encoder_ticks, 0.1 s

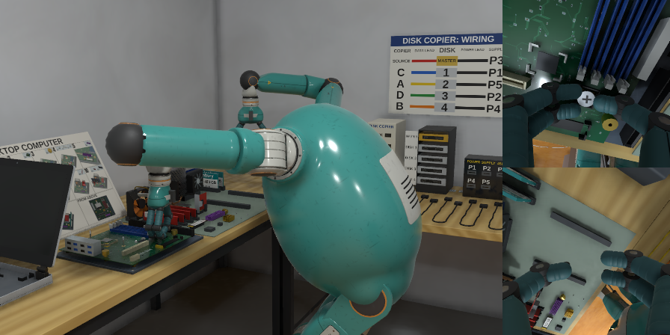R joints 111 111 -65 123 -67 96 17, 379 -364 180, 0 0 -100, -91 -43 0, 30, tips 0 -24 130, 12 23 131, -12 23 131. L joints 108 80 -84 131 -90 77 -4, 401 205 19, 1 0 -100, 17 -98 0, 12, tips 0 16 129, 12 -12 130, -12 -13 130. Torso joints 377. Base. Camera -416 1470 500, 39 -90 -19, -92 -40 -1
3307,3305,1311,3451,1288,3145,2237,30,0,-24,130,12,23,131,-12,23,131,3279,2956,1098,3538,1026,2923,1998,12,0,16,129,12,-12,130,-12,-13,130,377,0,0,2048

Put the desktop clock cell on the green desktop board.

3307,3305,1311,3451,1288,3145,2237,30,0,-25,129,12,23,130,-12,24,131,3280,2955,1098,3537,1026,2924,1998,15,0,18,129,12,-14,130,-12,-15,130,377,0,0,2048
